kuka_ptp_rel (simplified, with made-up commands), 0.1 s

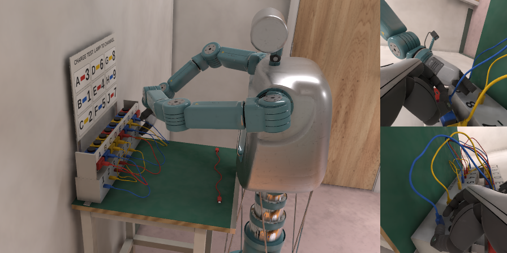R joints 98 38 -133 74 -4 21 41, 603 -223 57, 55 2 -84, -8 100 -3, 10, tips 17 29 107, 18 65 108, 6 43 74. L joints 85 -3 -91 60 82 -35 -51, 580 -164 156, 56 -12 -82, 21 98 0, 0, tips 17 -42 106, 19 -52 108, 7 -44 64. Torso joints 318. Base. Camera 155 1277 847, 13 -89 -43, -98 -17 5

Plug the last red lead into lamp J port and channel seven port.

R: PTP_REL {A1 1.95, A2 1.60, A3 -1.18, A4 2.67, A5 -0.47, A6 -0.48, A7 0.39}
R: GRIP(10.1)
L: PTP_REL {A1 0.85, A2 -0.01, A3 -1.12, A4 1.66, A5 -4.20, A6 -0.03, A7 6.99}
L: SET_thumb({thumb_x -0.7, thumb_y 3.4, thumb_z 2.5})
L: SET_index({index_x -0.7, index_y -3.4, index_z 2.5})
